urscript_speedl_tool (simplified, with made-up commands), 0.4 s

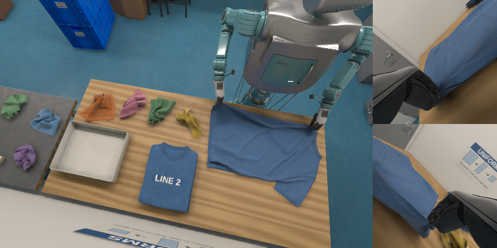R 186 1087 574, -1 98 -22, -5 -22 -98, 0, tips 14 47 122, 21 52 125, 4 52 123. L 771 1171 448, -2 99 -15, 19 15 97, 0, tips 17 -41 123, 21 -57 126, 5 -55 125. Base. Camera 1982, -1 93 37, 100 1 0

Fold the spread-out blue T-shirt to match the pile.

right: speedl(in_tool([-0.004, 0.031, 0.009, 0.12, -0.02, 0.09]), a=5)
right: rq_move(254)
right: set_thumb([0.000, 0.000, 0.000])
right: set_index([0.000, 0.000, 0.000])
right: set_middle([0.000, 0.000, 0.000])
left: speedl(in_tool([0.000, 0.000, 0.000, 0.00, 0.00, 0.00]), a=5)
left: rq_move(255)
left: set_thumb([0.000, 0.000, 0.000])
left: set_index([0.000, 0.000, 0.000])
left: set_middle([0.000, 0.000, 0.000])
set_base([0.000, 0.000, 0.000])
